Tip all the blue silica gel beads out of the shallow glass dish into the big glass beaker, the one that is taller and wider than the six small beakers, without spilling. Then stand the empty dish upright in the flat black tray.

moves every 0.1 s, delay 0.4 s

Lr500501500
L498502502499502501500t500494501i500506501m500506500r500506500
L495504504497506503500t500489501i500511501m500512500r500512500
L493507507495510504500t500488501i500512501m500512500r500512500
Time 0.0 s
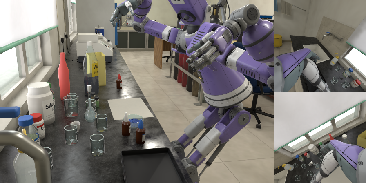C519 R482509567497557418409532525096t515488623i521606624m504606625r487607622e506521659 L545534444423560521516487598096t515512623i521394624m504394625r487393622e637557466

L491509509494513505500t500487500i500512500m500512500r500512500
L489510511493515507500t500488500i500511500m500512500r500512500
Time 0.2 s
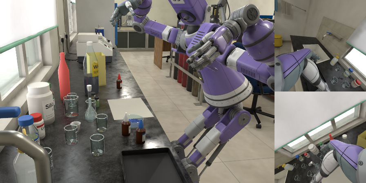C519 R482509567497557418409532525096t515488623i521606624m504606625r487607622e506521659 L544534445423560521517488598096t515510624i521396625m504395625r487395622e637558466

L488511511493515507500t500488500i500511500m500512500r500512500
L488511511493515507500t500488500i500511500m500512500r500512500
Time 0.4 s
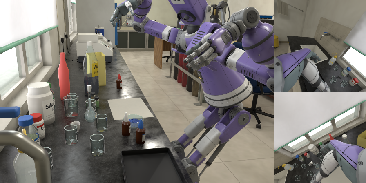C519 R482509567497557418409532525096t515488623i521606624m504606625r487607622e506521659 L543535446423559525525492597082t515502624i521405626m504405625r488404622e638560467

L488511510493515507500t500489500i500511500m500512500r500512500
L488511511493515507500t500490500i500512500m500512500r500511500
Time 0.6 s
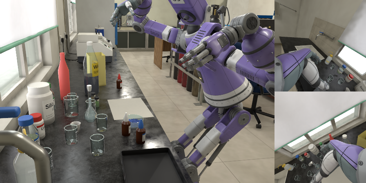C519 R482509567497557418409532525096t515488623i521606624m504606625r487607622e506521659 L540537449423556530536498593066t515494624i521413626m504412625r488412622e638565469

L488511511492515506500t500492500i500506500m500505500r500505500
L488512512492516506500t500497500i500504500m500504500r500504500
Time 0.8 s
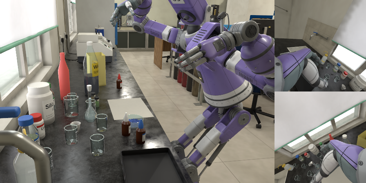C519 R482509567497557418409532525096t515488623i521606624m504606625r487607622e506521659 L538540451424554536546505589052t515487624i521420626m504420625r488420622e637569471

L488513513492516506500t500497500i500502500
L488515513492515505500t500495499i500505499m500503499
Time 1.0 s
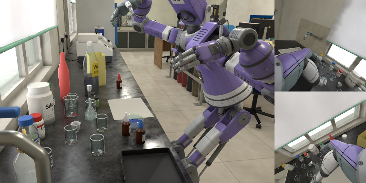C519 R482509567497557418409532525096t515488623i521606624m504606625r487607622e506521659 L536541453425553540553511584041t515482624i521425626m504426625r488425622e637571472

L488515514492515505500t500498500i500501500m500501500
L488516515491516505500
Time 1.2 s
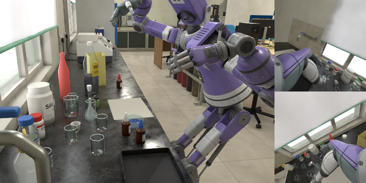C519 R482509567497557418409532525096t515488623i521606624m504606625r487607622e506521659 L533544456428552545561518577032t515477625i521430626m504429625r488429622e636574473

L487517516491516505500
L488518516491515504500
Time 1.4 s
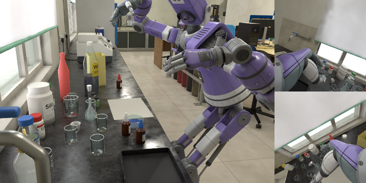C519 R482509567497557418409532525096t515488623i521606624m504606625r487607622e506521659 L530547460432552552571527566028t515475624i521432625m504432625r488431622e633578473

L488520518490515503500
L488521518490515503500
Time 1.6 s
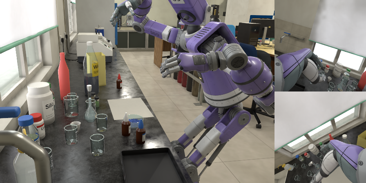C519 R482509567497557418409532525096t515488623i521606624m504606625r487607622e506521659 L528550462435552555575532558026t515474624i521433625m504432625r488431622e631580473

L488522519489515503500
L488522520489515502500
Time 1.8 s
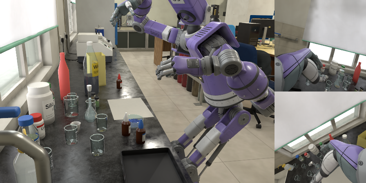C519 R482509567497557418409532525096t515488623i521606624m504606625r487607622e506521659 L525555467441555560581540543027t515474624i521432626m504432625r488431622e627583473

L489523521489514502500
L489525522489514502500
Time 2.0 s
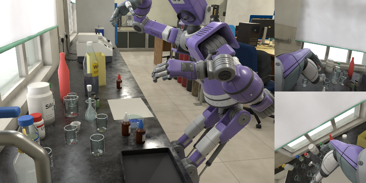C519 R482509567497557418409532525096t515488623i521606624m504606625r487607622e506521659 L523559471447558562584544531027t515474624i521432626m504432625r488431622e625585472

L489525522488514502500
L489526523488514501500e490497492
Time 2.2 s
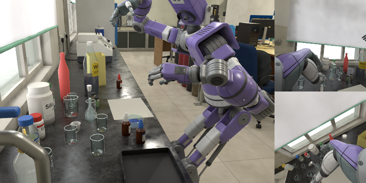C519 R482509567497557418409532525096t515488623i521606624m504606625r487607622e506521659 L520564475453562562586548518027t515474624i521432626m504432625r488431622e622586471

L489528524488514501500e490496491
L489528524488513501500
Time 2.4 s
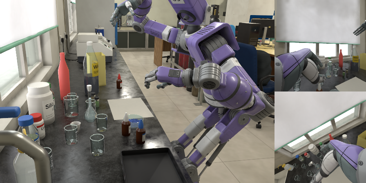C519 R482509567497557418409532525096t515488623i521606624m504606625r487607622e506521659 L519568479457565562586550508027t515474624i521432626m504432625r488431622e621587471

L490529525487513501500
L490529525487512501500
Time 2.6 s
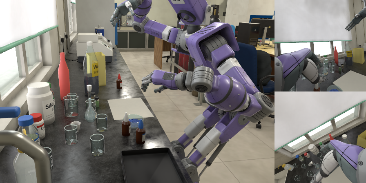C519 R482509567497557418409532525096t515488623i521606624m504606625r487607622e506521659 L516576485464572560585551490027t515474624i521432626m504432625r488431622e617587469

L491530525487512500500
L492525522489510500500
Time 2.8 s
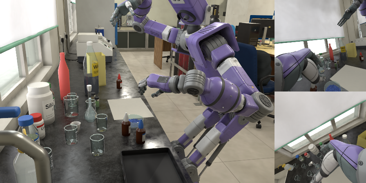C519 R482509567497557418409532525096t515488623i521606624m504606625r487607622e506521659 L514582490469577556583550477027t515474624i521432626m504432625r488431622e615586467

L494519517492507500500
L497512511495505500500
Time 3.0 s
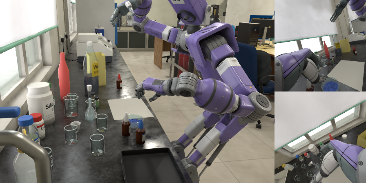C519 R482509567497557418409532525096t515488623i521606624m504606625r487607622e506521659 L512587494473580553581549468027t515474624i521432626m504432625r488431622e613586466

L499505504
hold
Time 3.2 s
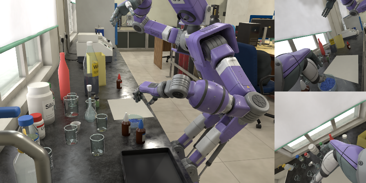C519 R482509567497557418409532525096t515488623i521606624m504606625r487607622e506521659 L510594499477585547578545456027t515474624i521432626m504432625r488431622e610585464

hold
L500502500
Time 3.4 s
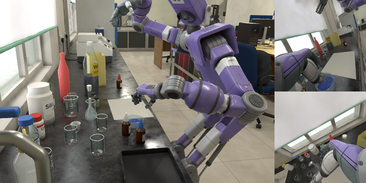C519 R482509567497557418409532525096t515488623i521606624m504606625r487607622e506521659 L509598503480588543575542449027t515474624i521432626m504432625r488431622e607584462

L500511501
L500521501
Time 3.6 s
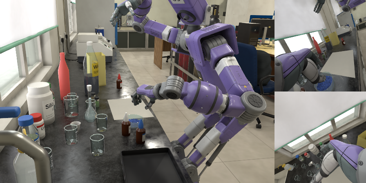C519 R482509567497557418409532525096t515488623i521606624m504606625r487607622e506521659 L509598503480588543575542449027t515474624i521432626m504432625r488431622e606584462

L500529501
L500533501
L501531501
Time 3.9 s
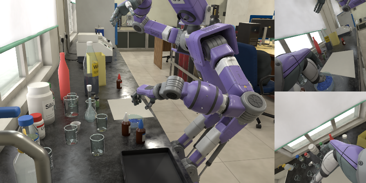C519 R482509567497557418409532525096t515488623i521606624m504606625r487607622e506521659 L509599503480588543575542449027t515474624i521432626m504432625r488431622e607585463

L501527500
L500519500
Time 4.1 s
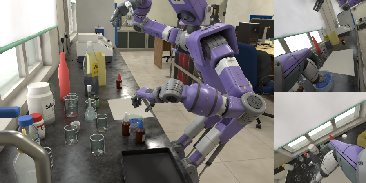C519 R482509567497557418409532525096t515488623i521606624m504606625r487607622e506521659 L509603503480588543575542449027t515474624i521432626m504432625r488431622e607586464

L500512500
L500506500499500500500
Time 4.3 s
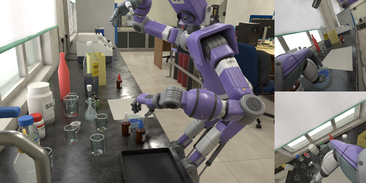C519 R482509567497557418409532525096t515488623i521606624m504606625r487607622e506521659 L509610503480588543575542449027t515474624i521432626m504432625r488431622e608588466

hold
hold
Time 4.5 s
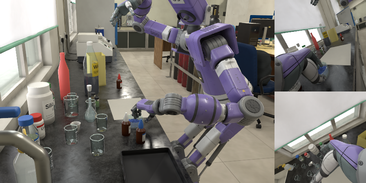C519 R482509567497557418409532525096t515488623i521606624m504606625r487607622e506521659 L509617503480588543575542449027t515474624i521432626m504432625r488431622e609591469

Lt500497500i500504500m500503500r500503500
Lt500495500i500506500m500505500r500505500
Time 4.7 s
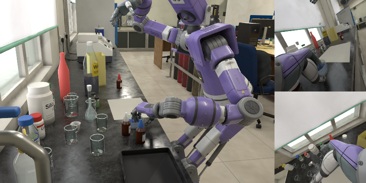C519 R482509567497557418409532525096t515488623i521606624m504606625r487607622e506521659 L509619503480588543575542449027t515474624i521432626m504432625r488431622e609592470

Lt500495500i500506500m500505500r500505500
Lt500495500i500506500m500505500r500505500
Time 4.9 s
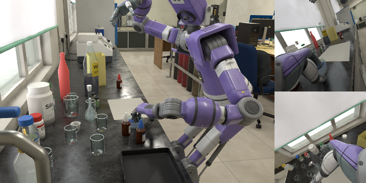C519 R482509567497557418409532525096t515488623i521606624m504606625r487607622e506521659 L509619503480588543575542449027t515474624i521432626m504432625r488431622e609592470

Lt500495500i500506500m500505500r500505500
Lt500495500i500507500m500505500r500505500
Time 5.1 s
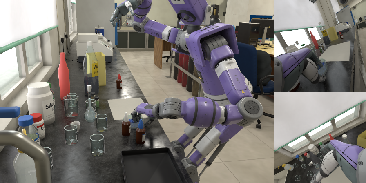C519 R482509567497557418409532525096t515488623i521606624m504606625r487607622e506521659 L509619503480588543575542449022t515472625i521435626m504434625r488434622e609592470

Lt500495500i500507500m500506500r500505500
Lt500495500i500507499m500506500r500505500
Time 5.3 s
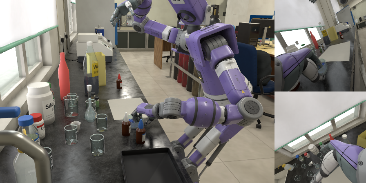C519 R482509567497557418409532525096t515488623i521606624m504606625r487607622e506521659 L509619503480588543575542449017t515470625i521438626m504437625r488436622e609592470

Lt500500499i500502499m500506500r500505500
Lt500497499i500505499m500501500r500507500
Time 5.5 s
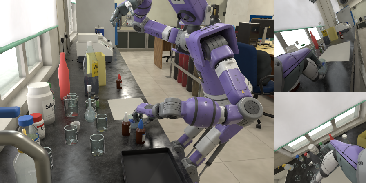C519 R482509567497557418409532525096t515488623i521606624m504606625r487607622e506521659 L509619503480588543575542449009t515466625i521443626m504441626r488440622e609592470

Lt501482494i499512496m500503498r500507500
L500500500t504468486i498520491m500506495r501507498
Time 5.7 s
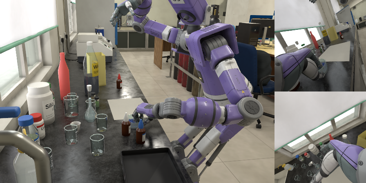C519 R482509567497557418409532525096t515488623i521606624m504606625r487607622e506521659 L509619503480588543575542449005t515465625i521444627m504445626r488443622e609592470

Lt505460478i497526487m501510494r501508496
Li497526487
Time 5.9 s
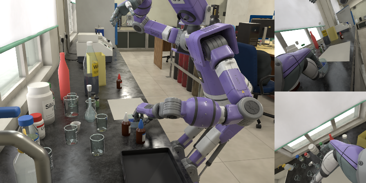C519 R482509567497557418409532525096t515488623i521606624m504606625r487607622e506521659 L509619503480588543575542449004t515465625i521445626m504447626r487447622e609592470

hold
hold
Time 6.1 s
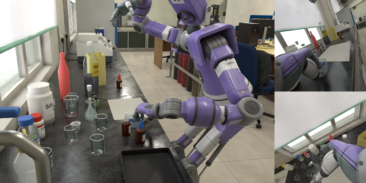C519 R482509567497557418409532525096t515488623i521606624m504606625r487607622e506521659 L509619503480588543575542449000t516462624i521447626m504450623r487448623e609592470

Lt504462479
Li497527486
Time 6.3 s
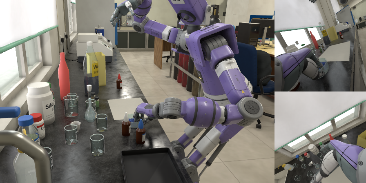C519 R482509567497557418409532525096t515488623i521606624m504606625r487607622e506521659 L509619503480588543575542449000t517461624i522446626m505452622r487449622e609592470

hold
hold
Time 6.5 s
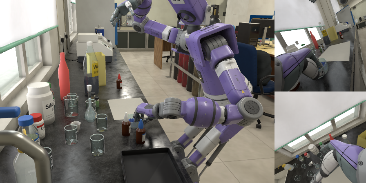C519 R482509567497557418409532525096t515488623i521606624m504606625r487607622e506521659 L509619503480588543575542449000t517461624i521446626m505452622r487449622e609592470

L500490500
L499480500
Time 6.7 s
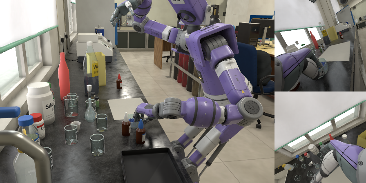C519 R482509567497557418409532525096t515488623i521606624m504606625r487607622e506521659 L509619503480588543575542449000t517461624i521446626m505452622r487449622e609592470

L496470499
L489463496500501500500
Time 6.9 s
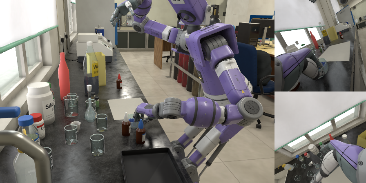C519 R482509567497557418409532525096t515488623i521606624m504606625r487607622e506521659 L509619503480588543575542449000t517461624i521446626m505452622r487449622e609592470

L476462493498502499500
L465466490497502499500
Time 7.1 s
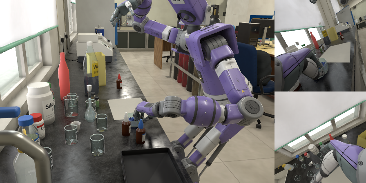C519 R482509567497557418409532525096t515488623i521606624m504606625r487607622e506521659 L509615503480588542575542449000t517461624i521446626m505452622r487449622e608590468

L456473487497501499500
L451480485497501500500
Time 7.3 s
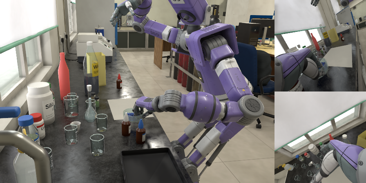C519 R482509567497557418409532525096t515488623i521606624m504606625r487607622e506521659 L507607502480588542575542448000t517461624i521446626m505452622r487449622e605587465

L449483485497501500500
L448484485496501500500
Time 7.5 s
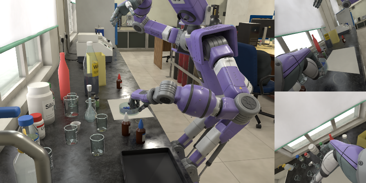C519 R482509567497557418409532525096t515488623i521606624m504606625r487607622e506521659 L500600500482590541574539446000t517461624i521446626m505452622r487449622e596584460

L448484485495501500500
L449485487495502500500
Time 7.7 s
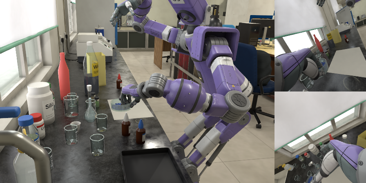C519 R482509567497557418409531525096t515488623i521606624m504606625r487607622e506521659 L490596497483591539574537444000t517461624i521446626m505452622r487449622e584581458

L447484493493502499500
L446485500491501499500
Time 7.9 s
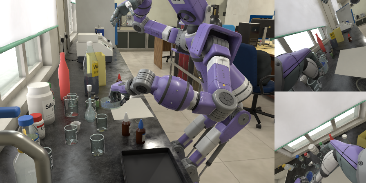C519 R482509567497557418409531525096t515488623i521606624m504606625r487607622e506521659 L478592493484592536574535443000t517461624i521446626m505452622r487449622e572580459

L449487511487501500500
L454489521483501500500
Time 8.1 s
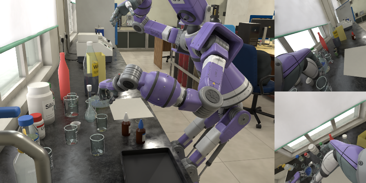C519 R482509567497557418409531525096t515488623i521606624m504606625r487607622e506521659 L470590491485593534574533441000t517461624i521446626m505452622r487449622e566579460

L460492531481500499500
L468496537481500499500
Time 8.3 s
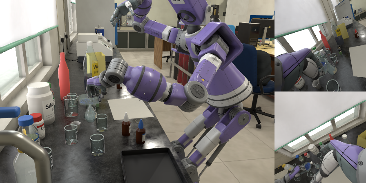C519 R482509567497557418409531525096t515488623i521606624m504606625r487607622e506521659 L456586490488595528573528438000t517461624i521446626m505452622r487449622e546572466

L477499536483500500500
L483499533485500500500
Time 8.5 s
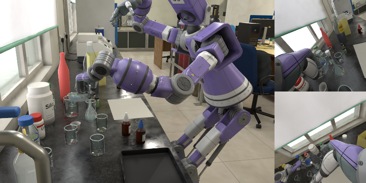C519 R482509567497557418409531525096t515488623i521606624m504606625r487607622e506521659 L446584493489598517572520434000t517461624i521446626m505452622r487449622e536567471

L488499525488500500500
L492500517492500500500
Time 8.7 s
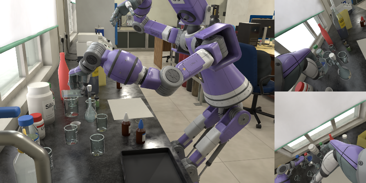C519 R482509567497557418409532525096t515488623i521606624m504606625r487607622e506521659 L439583500490599503573509432000t517461624i521446626m505452622r487449622e528562477

L496500509
hold
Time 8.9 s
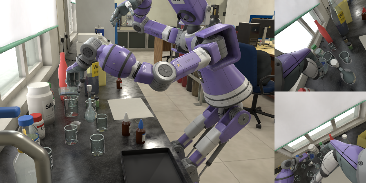C519 R482509567497557418409532525096t515488623i521606624m504606625r487607622e506521659 L435583507491599492573501431000t517460624i521446626m505452622r487449622e524560482

L500500500500500501500
hold
